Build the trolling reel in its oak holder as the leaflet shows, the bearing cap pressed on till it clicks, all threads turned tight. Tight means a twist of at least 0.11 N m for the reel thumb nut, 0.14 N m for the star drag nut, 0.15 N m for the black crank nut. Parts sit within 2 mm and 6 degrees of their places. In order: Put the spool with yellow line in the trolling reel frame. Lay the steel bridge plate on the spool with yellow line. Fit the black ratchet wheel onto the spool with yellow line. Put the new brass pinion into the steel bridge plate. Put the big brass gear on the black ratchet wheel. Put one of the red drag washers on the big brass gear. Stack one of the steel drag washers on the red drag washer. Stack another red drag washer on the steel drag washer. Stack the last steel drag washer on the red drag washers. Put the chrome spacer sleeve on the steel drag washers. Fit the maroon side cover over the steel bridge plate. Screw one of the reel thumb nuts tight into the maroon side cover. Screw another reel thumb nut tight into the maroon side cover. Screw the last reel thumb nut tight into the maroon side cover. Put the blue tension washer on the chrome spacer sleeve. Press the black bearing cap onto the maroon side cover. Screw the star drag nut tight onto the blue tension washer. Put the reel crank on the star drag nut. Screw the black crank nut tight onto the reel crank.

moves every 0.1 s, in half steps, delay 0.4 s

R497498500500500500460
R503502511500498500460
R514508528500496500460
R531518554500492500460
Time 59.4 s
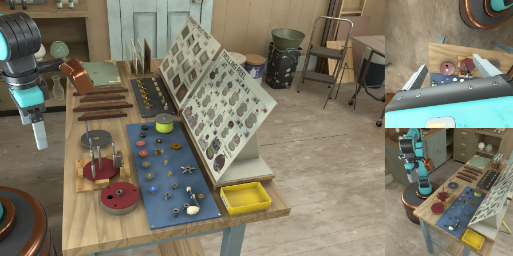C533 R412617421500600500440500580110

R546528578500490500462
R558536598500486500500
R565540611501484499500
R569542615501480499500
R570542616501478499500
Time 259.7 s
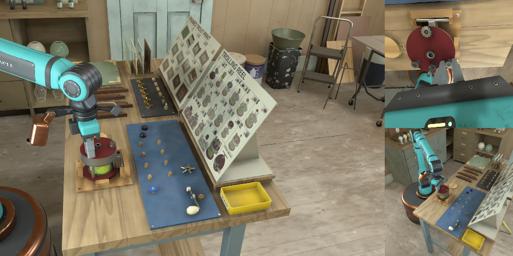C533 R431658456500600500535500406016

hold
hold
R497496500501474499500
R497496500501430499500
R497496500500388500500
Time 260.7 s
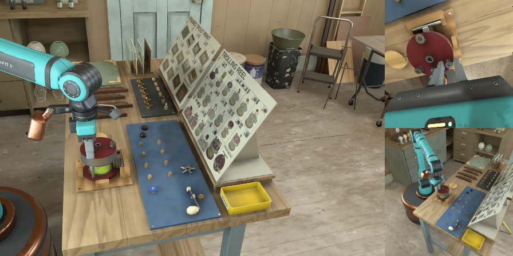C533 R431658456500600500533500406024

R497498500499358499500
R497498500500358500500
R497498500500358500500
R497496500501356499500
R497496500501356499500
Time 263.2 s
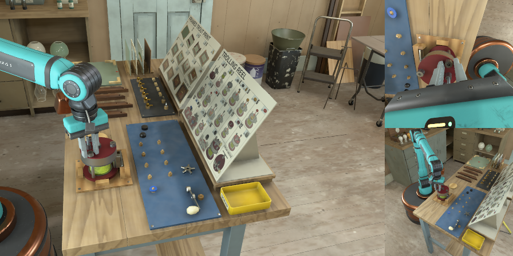C533 R431658456500600500421500439024

hold
hold
hold
R497498500500524500500
R497498500500566500500
R497498500500606500500
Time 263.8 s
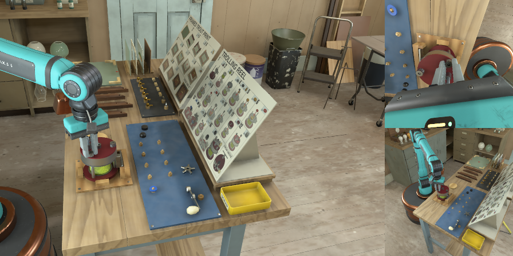C533 R431658456500600500421500438016

R497498500500628500500
R497498500500632500500
R497498500500634500500
R496498499500634500500
R496498499500634500500
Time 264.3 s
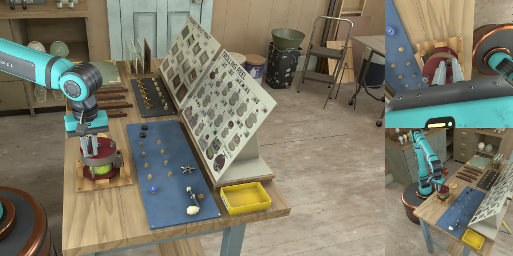C533 R431658457500600500404500473016

R494498500500634500500
R494498500500634500500
R494498500500634500500
R494498500500634500500
R494498500499634501500
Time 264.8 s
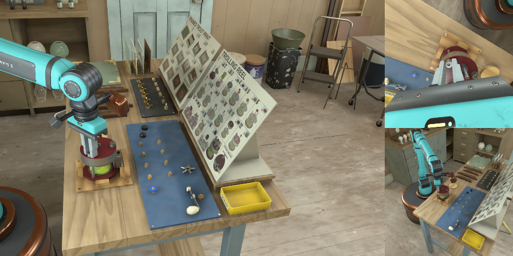C533 R431658456500600500424500565016

R494498500499634501500
R496498501499634501500
R496498501500634500500
R496498501500634500500
R496498501500634500500
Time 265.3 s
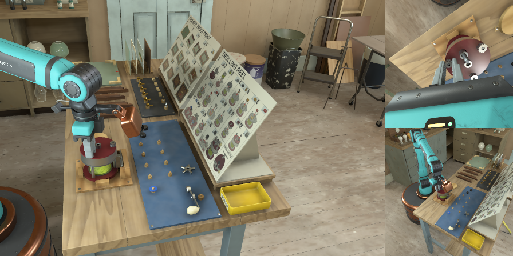C533 R431658456500600500512500599016

R496498501500634500500
R496498501500634500500
R496498501500634500500
R496498501501634501500
R497498503501634501500
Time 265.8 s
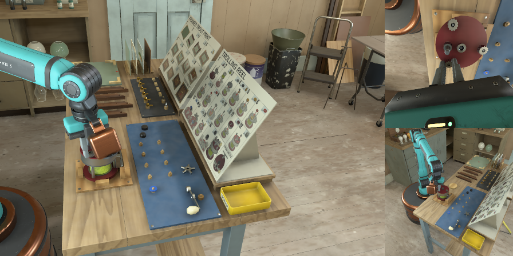C533 R431658456500600500589500546016

R497498503501634501500
R496498501500634500500
R496498501500636500500
R496496501501612501500
R496496501501572501500
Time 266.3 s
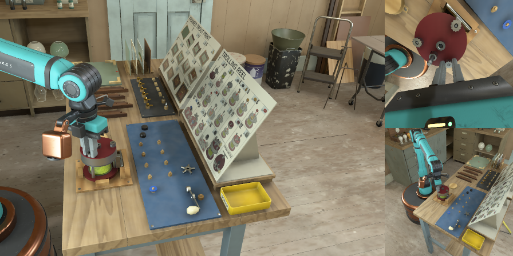C533 R431658456500600500588500452016

hold
hold
hold
hold
R496498501500500500510
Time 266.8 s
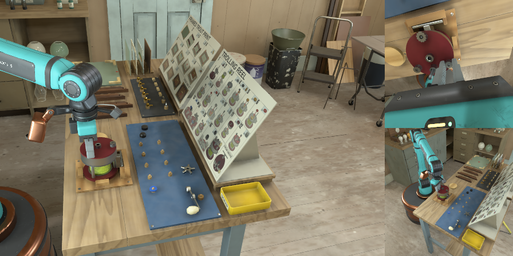C533 R431658456500600500528500404016

R497498500500500500508
hold
hold
R499488501500498500500
R499472501500496500500
R506462500500490500500
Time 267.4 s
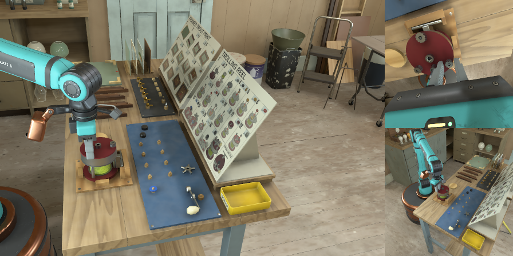C533 R431658456500600500526500403025

R518462496500478500500
R535472493500466500509
R551484489500458500500
R565496486501456499500
R572508485501456499500
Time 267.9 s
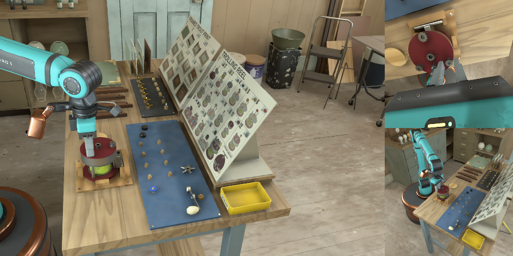C533 R431655456500600500528500404024

R578516485501456499500
R579524483499454499500
R582530483499454499500
R584534482499454499500
R585540483500456500500
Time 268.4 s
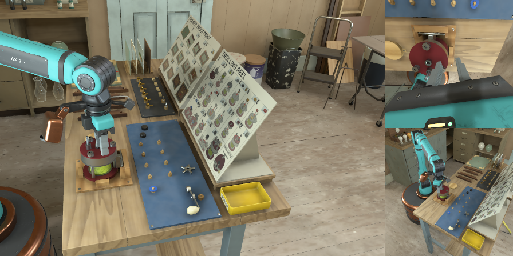C533 R442653454500600500553501416033

R586546482500456500500
R584554482500456500500
R578562482500458497500
R565560486500464497500
R547552490500474497500
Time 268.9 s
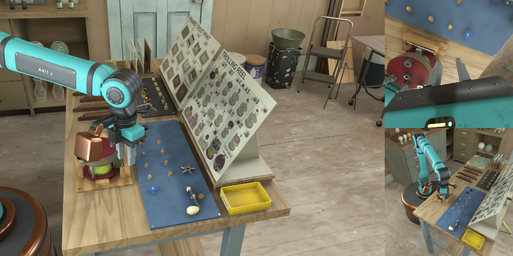C533 R460659451499600500578500438033

R528536494499484499500
R511518497499492499500
hold
hold
hold
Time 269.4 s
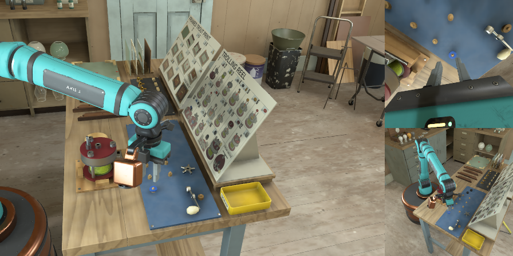C533 R476672447499600500593501463033

R497512500
R497526500
R496536499
R497532500
R497520500
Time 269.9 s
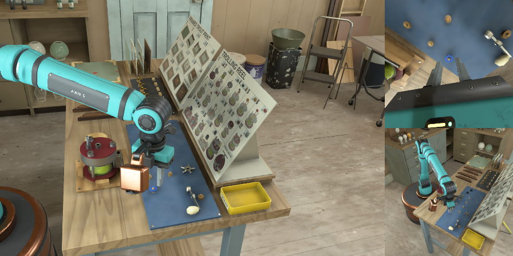C533 R478674447500600500594500466033

hold
hold
hold
hold
R497496500500500500467
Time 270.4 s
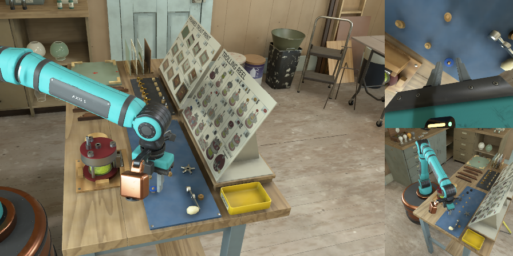C533 R478681447500600500594500466033

hold
hold
hold
R497488500500498500500
R496470501500496500500
R484446504500486500500
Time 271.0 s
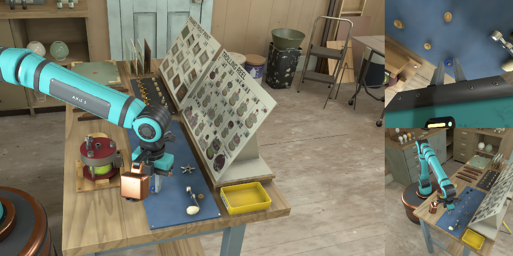C533 R478681447500600500594500466021

R466426511501474499500
R443414520501462499500
R424410528500454500500
R412412534500452500500
R404416536500450500500
R398422536500450500500
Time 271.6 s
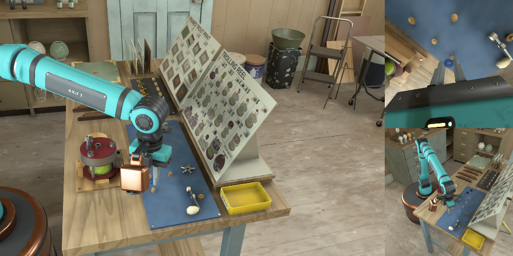C533 R475673448500600500597500475021

R394426538500450500500
R392432539500452500500
R391438541501452501500
R394450541501452501500
R397462538501452501500
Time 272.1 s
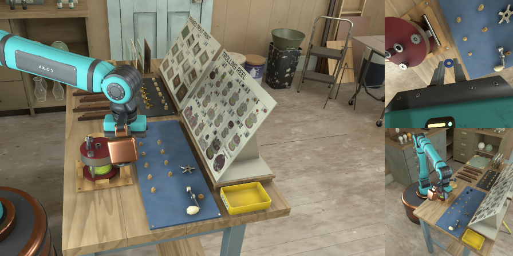C533 R456655455500600500599500511021

R411478532500458500500
R431492524500468500500
R456502515500480500500
R477504508
hold
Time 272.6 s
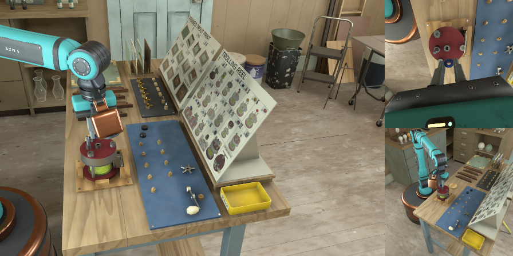C533 R435645463500600500590500544021

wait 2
R497506500
R496514499
R496520499
R497520500
R497526500
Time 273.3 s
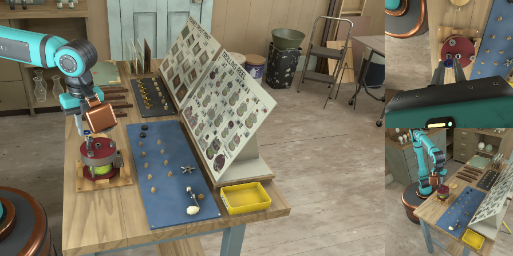C533 R427645465500600500584500555021

R499532501
R497536500
R496532501
R497520500
hold
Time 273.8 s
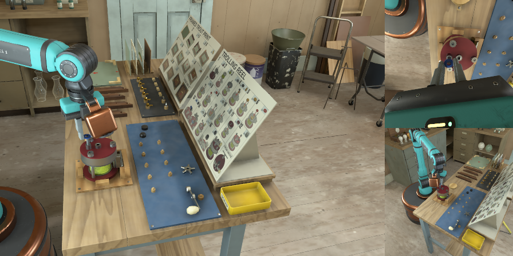C533 R427649465500600500584500555021

R499500501
hold
hold
hold
R497498500500500500510
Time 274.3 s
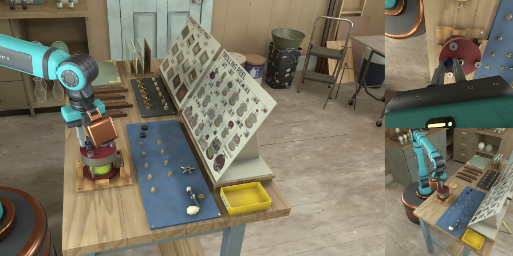C533 R427655465500600500584500555021

hold
hold
hold
R497494500
R497478500
R497458500500498500500
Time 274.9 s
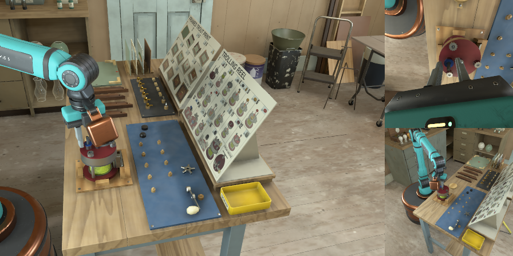C533 R427655465500600500584500555031

R499440504500496500500
R503438511500490500500
R511452531500482500500
R525474554500474500504
R539500582500466500500
R550520602500462500500
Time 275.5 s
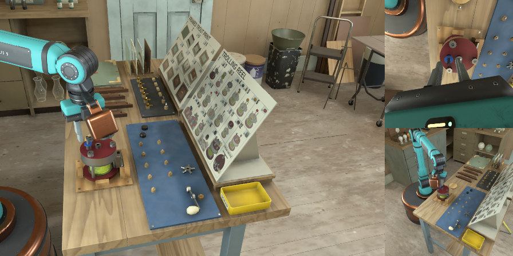C533 R427649465500600500583500556031

R556536613500460500500
R556544616501462499500
R556552616501464499500
R557554615501466499500
R556558613501466499500
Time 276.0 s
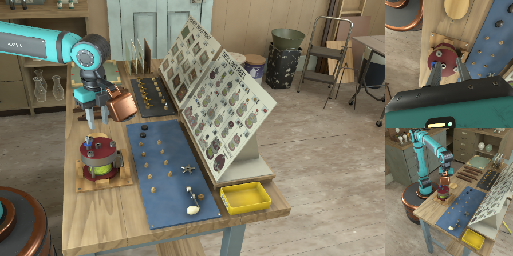C533 R435647479499600499569501572035

R556558613501466499500
R555560612501468499500
R555560612501468499500
R553560608503468500500
R549554601503470500500
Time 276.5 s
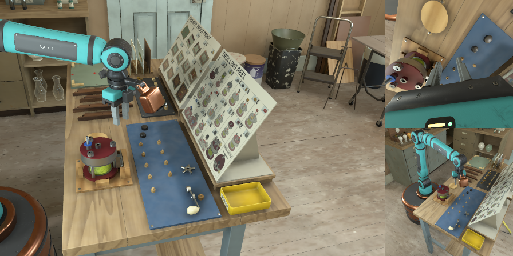C533 R447658504500600499548501588035

R539544582501476499500
R529532561501482499500
R515518535
R507506516501494499500
hold
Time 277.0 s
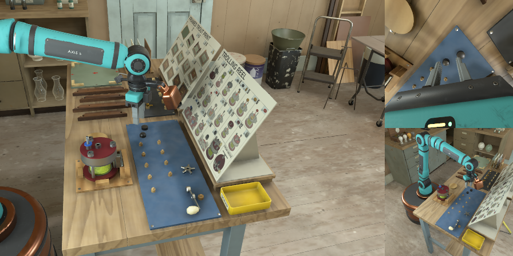C533 R458670526499600500527501596035

hold
hold
R497498500
R497504500
R497516500
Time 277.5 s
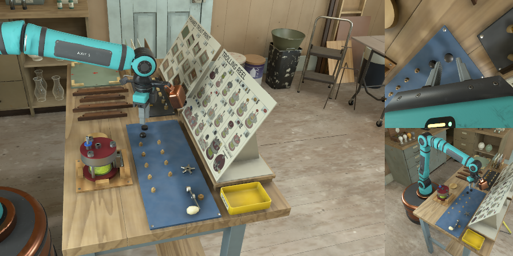C533 R462674532500600500520500598035

R499526499
R499534499
R499532499
R497528500
R497520500
hold
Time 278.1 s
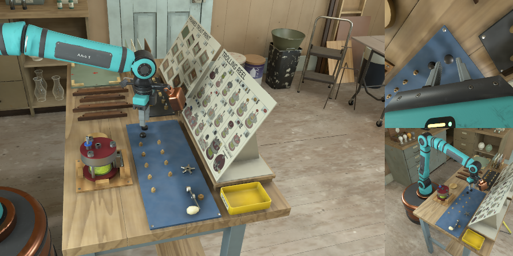C533 R462677532500600500520500598035

hold
hold
hold
R497498500500500500465
hold
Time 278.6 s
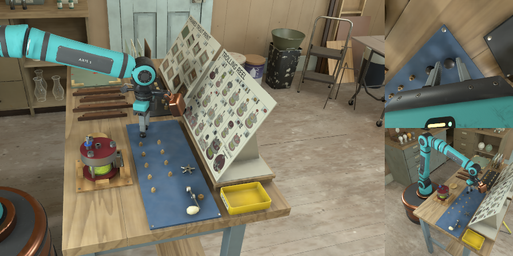C533 R462682532500600500520500598035

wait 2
R499488501
R497474500500498500500
R493454490500490500500
R485440470500480500500
R475430446500470500500
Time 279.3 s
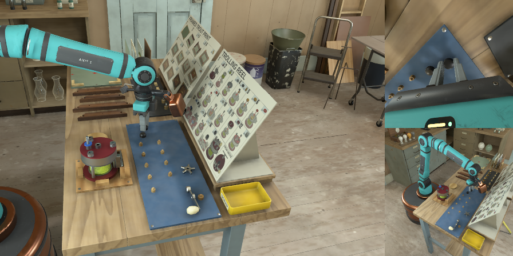C533 R462682532500600500520500598024

R464428421500464500500
R457432405500462500500
R452438395500460500500
R450442392500460500500
R448446388500462500500
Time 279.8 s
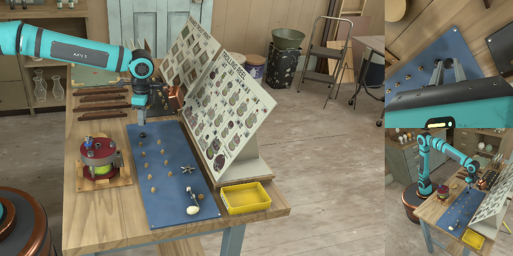C533 R459672526500600500508500600024

R447450387497462500500
R448454385497462500500
R448460385497462500500
R448464382499462501500
R448470385499462501500
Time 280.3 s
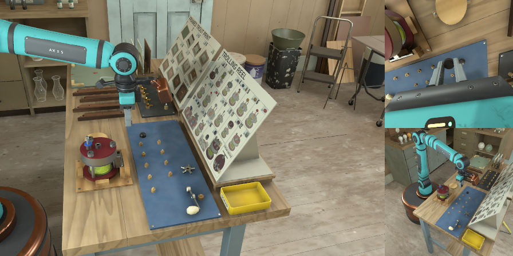C533 R450660504500600501480499598024

R450476389499464501500
R457486405500468500500
R465496425500474500500
R478502452
R487502476497492500500
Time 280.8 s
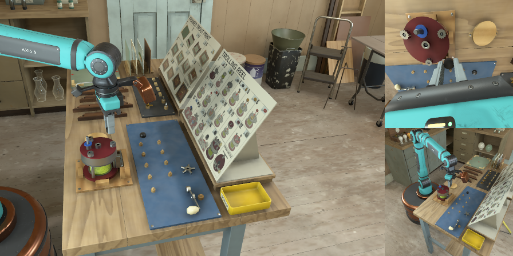C533 R440653480500600500453500588024

R494500491
hold
hold
R497506500
R497514500
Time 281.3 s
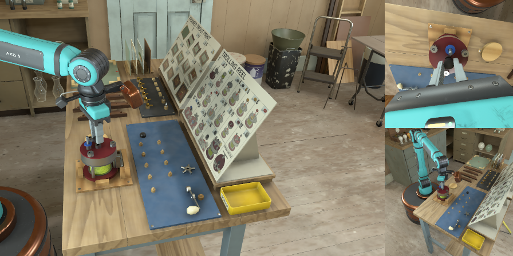C533 R434652467500600500441500581024

R497518500
R497516500
R497512500
R496512501
hold
hold
